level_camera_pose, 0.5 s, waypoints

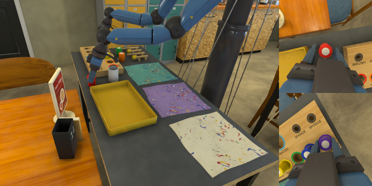R -263 444 1316, -34 94 -1, -3 0 100, 41. L -223 460 839, -34 94 -1, -4 0 100, 59. Base. Camera 509, 3 54 84, 100 -5 0
R434611579466594499497500600041 L444615460466594499496500600059 B500500500

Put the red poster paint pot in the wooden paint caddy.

R434612579467594498497501600035 L444615460467594499496500600054
